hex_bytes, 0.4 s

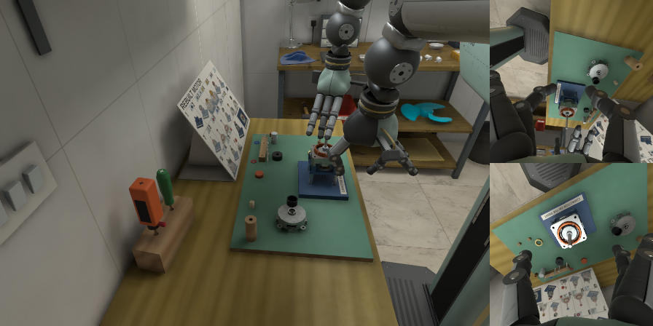R 212 396 741, -3 100 -3, -46 -4 -89, 126, tips 0 -75 145, 23 102 129, 0 73 147, -23 102 130. L 214 380 504, 0 99 17, -100 0 -1, 45, tips 0 32 145, 23 -102 129, 0 -30 146, -23 -102 129. Base. Camera 1459, -2 58 82, 100 4 0

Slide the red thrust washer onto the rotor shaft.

6E07F18508097EF7452BC8008A67FA8008008008007557F8800800800800800800800800800A3E800800800800800800800800800800800800800800800
